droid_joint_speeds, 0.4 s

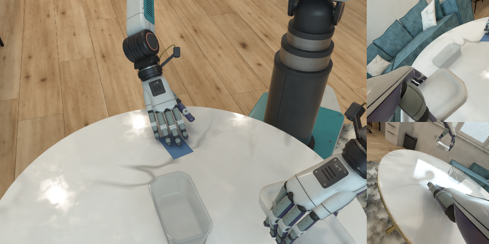R joints -5 60 -26 107 78 -31 -35, 314 -245 436, -13 15 -98, 70 71 1, 28, tips 56 104 75, 27 141 91, 4 152 95, -18 143 90, -40 120 81. L joints 70 49 -77 95 69 -43 -3, 576 142 583, 0 0 -100, -67 74 0, 93, tips 15 10 121, 21 -99 120, 4 -96 124, -13 -94 120, -28 -93 102. Torso joints 169. Camera 996 154 1097, -68 -37 -64, -48 88 0

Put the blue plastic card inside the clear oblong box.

[-0.49, 0.23, 0.40, -0.23, 1.01, 0.06, -1.03, 0.72, 0.000, 0.000, 0.000, 0.000, 0.000, 0.000, 0.000, -0.003, 0.001, 0.001, -0.004, 0.005, 0.000, 0.000, 0.000, 0.00, 0.00, 0.00, -0.01, 0.00, 0.00, 0.00, 0.17, -0.004, 0.000, 0.000, 0.000, 0.000, 0.000, 0.000, 0.000, 0.000, 0.000, 0.000, 0.000, 0.000, 0.000, 0.000, 0.002]
